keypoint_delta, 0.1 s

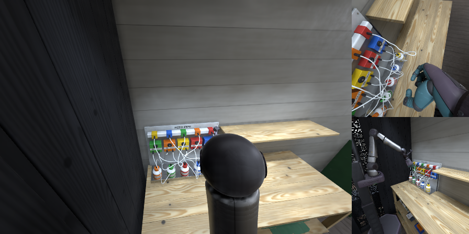R 184 560 534, -53 72 45, 83 55 11, 13, tips 17 27 107, 17 67 108, 6 43 74, -10 40 66, -21 39 60. Base. Camera 1011, 0 47 88, 100 0 0

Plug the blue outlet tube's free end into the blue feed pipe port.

R558509481503502504512505505t500500500i500500501m500500500r500501500l501500499 B500500500
